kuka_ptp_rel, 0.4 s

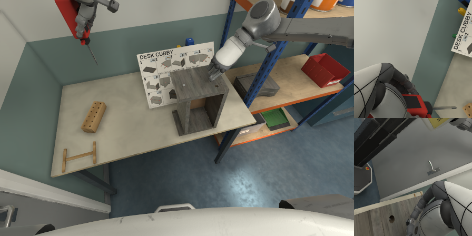R joints 76 66 -89 86 -38 63 54, 597 -190 1138, 27 26 -93, -69 73 0, 2, tips 18 38 122, 19 64 124, 7 48 70, -11 46 62. L joints 120 57 -110 97 -105 75 -129, 663 238 1304, 1 53 -85, -100 5 2, 35, tips 14 -24 134, 25 -76 136, 6 -76 135, -11 -75 131. Torso joints 887. Base. Head -5 56. Camera 129 -7 1573, 55 -5 -83, -9 -100 0

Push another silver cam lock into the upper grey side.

R: PTP_REL {A1 -0.54, A2 0.29, A3 -0.02, A4 0.34, A5 -0.15, A6 -0.30, A7 -0.36}
R: GRIP(0.0)
L: PTP_REL {A1 -0.01, A2 -0.04, A3 0.01, A4 -0.07, A5 0.02, A6 0.00, A7 -0.03}
L: GRIP(20.3)
